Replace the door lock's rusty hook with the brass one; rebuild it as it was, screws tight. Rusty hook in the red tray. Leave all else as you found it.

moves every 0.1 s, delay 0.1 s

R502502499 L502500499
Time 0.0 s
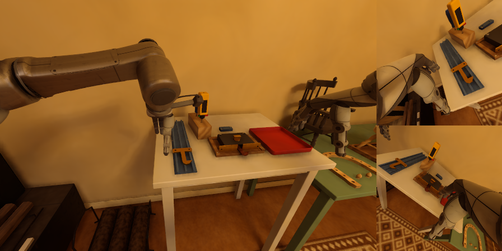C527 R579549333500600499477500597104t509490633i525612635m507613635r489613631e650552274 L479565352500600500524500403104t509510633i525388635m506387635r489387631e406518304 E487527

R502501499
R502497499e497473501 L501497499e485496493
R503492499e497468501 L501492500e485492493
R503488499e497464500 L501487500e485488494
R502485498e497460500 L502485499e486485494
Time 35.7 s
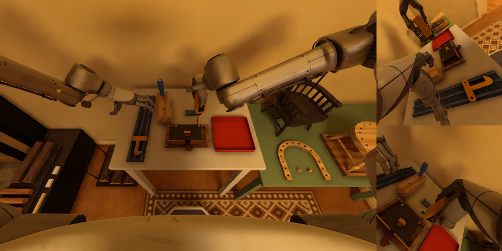C555 R507609360500600500474500597036t514523634i525575635m507575635r489575632e600533326 L433630357500600500402500482104t506538615i525358612m507357612r489357608e374518307 E500555

R511506498t503539486
R507507498t503539486
R503508499t503539486
R501508499t503539486
R501506499t503539486
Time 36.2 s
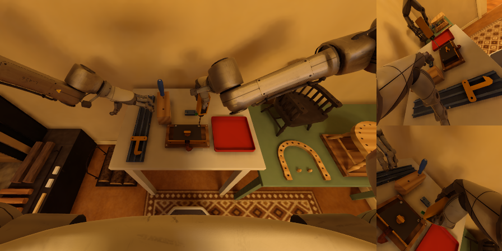C555 R510612360500600500474500597036t514523634i525575635m507575635r489575631e602536325 L433630357500600500402500482104t506538615i525358612m507357612r489357608e374518307 E500555

R501507498t503539486
Rt503539485i497477492m500488496
Rt503539485
Rt503539485
Rt503539486 L501501500
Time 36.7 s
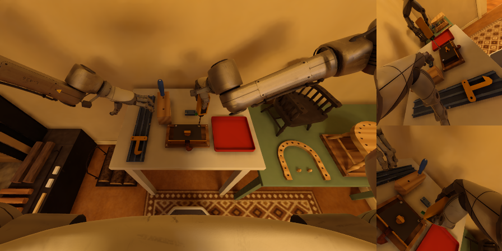C555 R510612360500600501474499597036t514523634i525575635m507575635r489575631e602536325 L433630358500600500402500482104t506538615i525358612m507357612r489357608e375519308 E500555

Rt503539486i497478493
Rt503539486
Rt503539486
Rt503539486
Rt503539486
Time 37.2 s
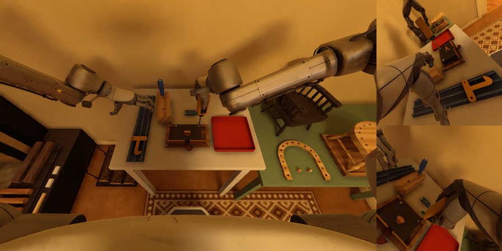C555 R510612360500600501474499597036t514523633i523575635m507575635r489575631e602536325 L433630358500600500402500482104t506538615i525358612m507357612r489357608e375519308 E500555

Rt503539486
Rt503539486
Rt503539486i499478493
Rt503539486
R502508499t503539486
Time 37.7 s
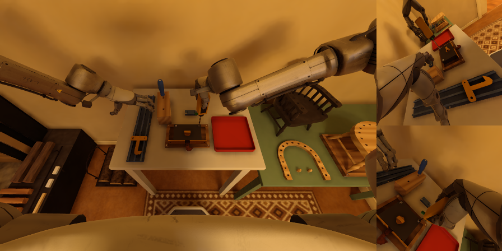C555 R510612360500600501474499597036t514523633i524575635m507575635r489575631e602536325 L433630358500600500402500482104t506538615i525358612m507357612r489357608e375519308 E500555

R502507499t503539486
R502507498t503539486
R502507498t503539486
R502507498t503539486
R502506498t503539486
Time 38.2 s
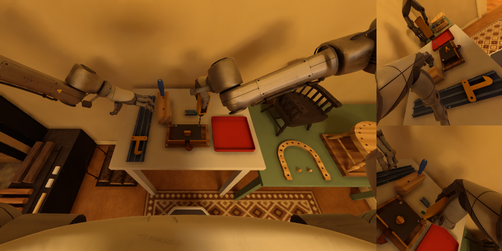C555 R510612360500600501474499597036t514523633i524575635m507575635r489575631e602536325 L433630358500600500402500482104t506538615i525358612m507357612r489357608e375519308 E500555

Rt503539486
Rt503539486
Rt503539486r500494498
Rt502539486
Rt502539486
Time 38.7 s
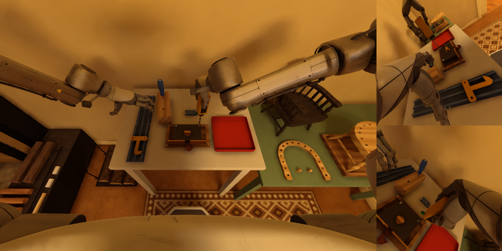C555 R510612360500600501474500597036t514523634i525575635m507575635r489575631e602536325 L433630358500600500402500482104t506538615i525358612m507357612r489357608e375519308 E500555

Rt502539486r500495499
Rt502539486
Rt502539486
Rt502539486
Rt502539486
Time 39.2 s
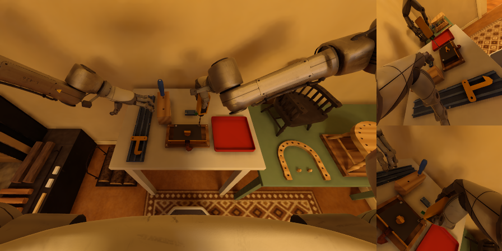C555 R510612360500600501474500597036t514523633i525575635m507575635r489575631e602536325 L433630358500600500402500482104t506538615i525358612m507357612r489357608e375518307 E500555

Rt502539486
Rt502539486
Rt502539486
Rt502539486
Rt502539486
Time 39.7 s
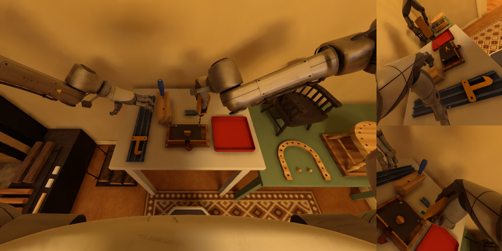C555 R510612360500600501474500597036t514523633i525575635m507575635r489575631e602536325 L433630358500600500402500482104t506538615i525358612m507357612r489357608e375519307 E500555

Rt502539486
Rt502539486
Rt502539486
R502505499t502539486
R502502499t502539486
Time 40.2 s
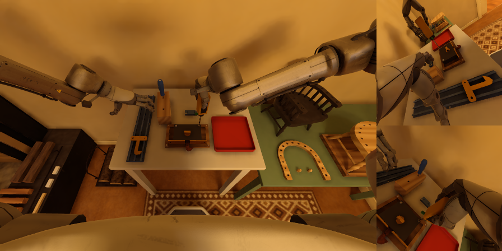C555 R510612360500600501474500597036t514523633i525575635m507575635r489575631e602536325 L433630358500600500402500482104t506538615i525358612m507357612r489357608e375519308 E500555

R501499499t502539486
R501495498t502539486
R500490498t502539486
R495484498t502539486
R486483498t502539486
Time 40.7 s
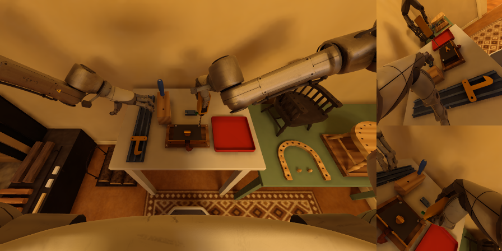C555 R510609360500600500474500597036t514523634i525575635m507575635r489575631e602533324 L433630357500600500402500482104t506538615i525358612m507357612r489357608e374518307 E500555

R471489498500500499500t502539486e470486513
R459498499500500498500t502539486e457489518
R451502500500500497500t502539486
R451503500t502539486
R456501499500500499500t502539486
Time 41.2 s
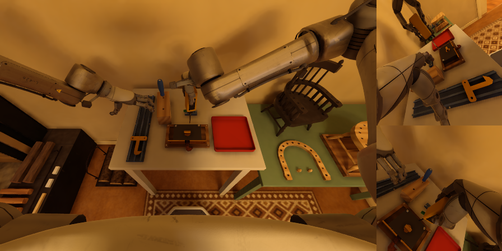C555 R492606360503600499474501597036t514523634i525575635m507575635r489575631e581531333 L433630357500600500402500482104t506538615i525358612m507357612r489357608e375518307 E500555

R466504498500500499500t502539486e463499509
R480507498t502539486e476500505
R491509499t502539486e487500502
R499508499t502539486e496500500
Rt502539486e500499500
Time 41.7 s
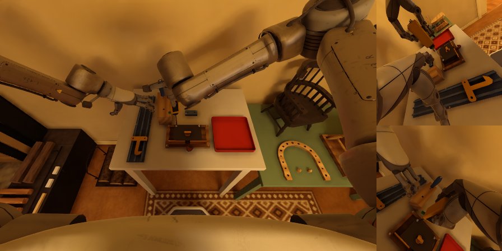C555 R479609360505600499474502597036t514523634i525575635m507575635r489575631e569533335 L434630357500600500402500482104t506538615i525358612m507357612r489357608e375518307 E500555

Rt502539486
Rt502539486
Rt502539486
Rt502539486
Rt502539486
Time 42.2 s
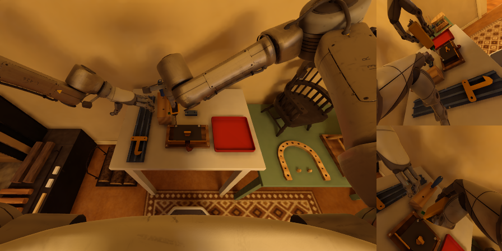C555 R479610360505600499474502597036t514523634i525575635m507575635r489575631e570534335 L433631357500600500402500482104t506538615i525358612m507357612r489357608e375519307 E500555

Rt502539486
Rt502539486
Rt502539486
Rt502539486
Rt502539486
Rt502539486
Rt502539486
Rt501539486m499488496
Rt501539486
R501501499t501539486
R501504500t501539486
R501507500t501539486
R501506499t501539486
R501504499t501539486
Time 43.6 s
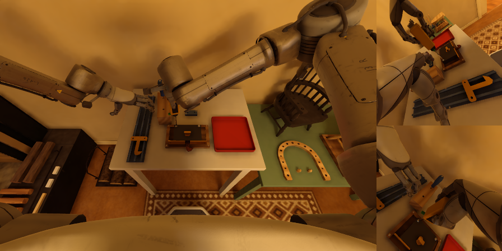C555 R479613360505600499474502597036t514523634i525575635m507575635r489575631e569536336 L433631357500600500402500482104t506538615i525358612m507357612r489357608e375519307 E500555

R501503499t501539486
R501504499t501539486
R501505498t501539486
R502506499t501539486
R502507499t501539486
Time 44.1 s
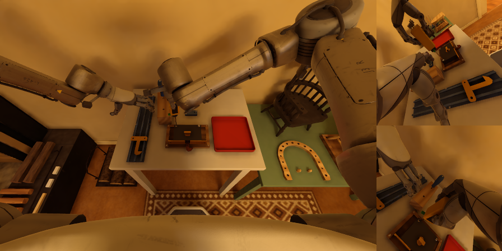C555 R479613360504600500474501597036t514523633i524575635m507575635r489575631e569537336 L433631357500600501402500482104t506538615i525358612m507357612r489357608e375519308 E500555

Rt501539486
Rt501539486
Rt501539486
Rt501539486
Rt501539486
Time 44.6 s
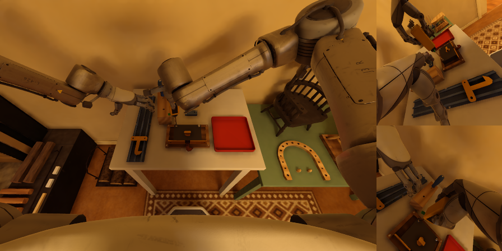C555 R478613361504600500474501597036t514523633i524575635m507575635r489575631e569537336 L433631358500600500402500482104t506538615i525358612m507357612r489357608e375519308 E500555

Rt501539486
Rt501539486
Rt501539486
Rt501539486
Rt501539486
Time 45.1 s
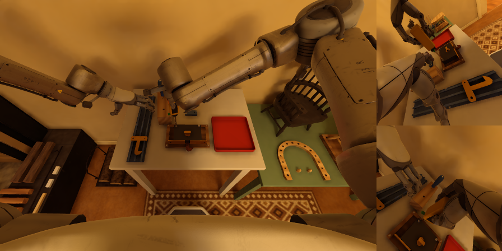C555 R478613361504600500474501597036t514523633i524575635m507575635r489575631e569537337 L433631358500600500402500482104t506538615i525358612m507357612r489357608e375519308 E500555

Rt501539486
Rt500539486
R503507499t500539486
Rt504539486r500495499
Rt504539486
